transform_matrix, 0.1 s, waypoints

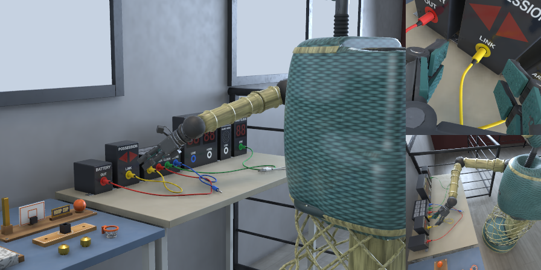R 782 175 110, 67 44 -59, 56 -83 1, 70. Base. Camera -849 1317 515, 74 -65 -15, -66 -75 0
matrix: 0.491 0.555 0.671 0.782 0.333 -0.832 0.444 0.175 0.805 0.005 -0.593 0.110; gripper: 0.070
base: 0.000 0.000 0.000

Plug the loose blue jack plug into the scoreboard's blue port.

matrix: 0.389 0.793 0.470 0.762 0.499 -0.610 0.615 0.153 0.774 -0.004 -0.633 0.120
